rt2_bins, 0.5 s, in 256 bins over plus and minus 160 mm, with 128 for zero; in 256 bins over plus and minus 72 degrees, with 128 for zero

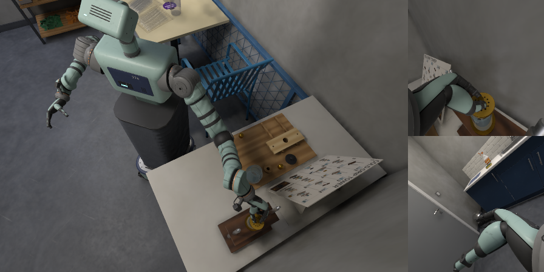R 297 -334 197, 67 73 -10, 69 -67 -28, 81, tips 13 -10 103, 18 89 104, 3 90 105. L 449 667 254, 54 18 -82, 32 -95 0, 2, tips 15 -29 104, 14 -50 106, 6 -38 53. Base. Camera 628 492 1115, -46 -13 -88, -31 95 3

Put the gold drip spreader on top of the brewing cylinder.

0 128 128 128 128 128 128 0 128 128 128 128 128 128 128 128 128 126 127 128 128 128 128 255 128 128 128 128 128 128 128 128 128 128 128 128
